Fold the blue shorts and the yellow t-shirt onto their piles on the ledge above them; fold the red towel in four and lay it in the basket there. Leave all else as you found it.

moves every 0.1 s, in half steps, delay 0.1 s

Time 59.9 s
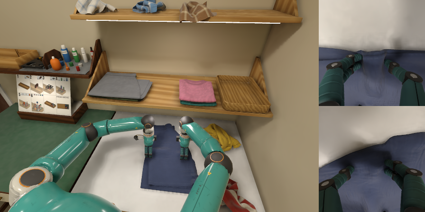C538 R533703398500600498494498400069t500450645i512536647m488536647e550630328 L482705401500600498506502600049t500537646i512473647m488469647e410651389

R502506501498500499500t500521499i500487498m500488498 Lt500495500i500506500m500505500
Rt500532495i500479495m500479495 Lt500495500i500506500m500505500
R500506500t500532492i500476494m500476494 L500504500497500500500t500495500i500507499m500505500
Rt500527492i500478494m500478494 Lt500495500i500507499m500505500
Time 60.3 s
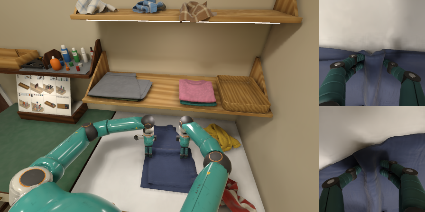C538 R533703399500600497494497400031t500473643i512521644m488521644e549630329 L482705401500600497506503600040t500534646i512478647m488474647e410651389

Rt500518494i500482496m500482496 Lt500495500i500507499m500505500
R500500500499500502500t500513497i500486497m500486497 L500504500t500494500i500506500m500505500
Rt500512496i500486496m500486496 Lt500494500i500506500m500505500
Rt500515495i500485495m500485495 Lt500494500i500506500m500505500
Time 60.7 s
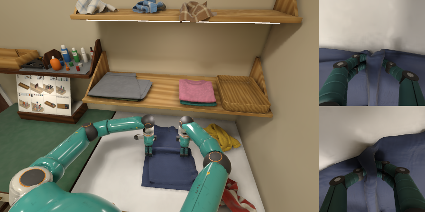C538 R533703398499600497494497400006t500487640i512509643m488510643e549630329 L482705401500600497506503600030t500529646i512484647m488480647e411651389

Rt500516493i500484494m500484494 Lt500494500i500507499m500505500
Rm500484494 Lt500494500i500507499m500505500
Rt500517492i500484493m500483493 Lt500494499i500507499m500505500
Ri500484493 Lt500493499i500507499m500505500
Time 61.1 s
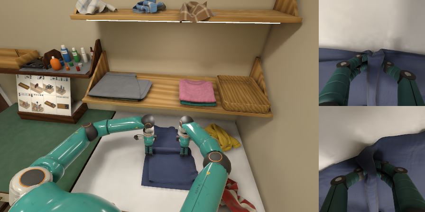C538 R533703398499600496494496400004t500487641i512508644m488508644e549630329 L482705401500600497506503600020t500525646i512489647m488485647e411651389

Rt500518492m500483492 Li500507499m500505500
Ri500483493 Lt500499500i500507499m500505500
Ri500483492m500483492 Li500508499m500506500
Rt500519491m500482492 Lm500506500
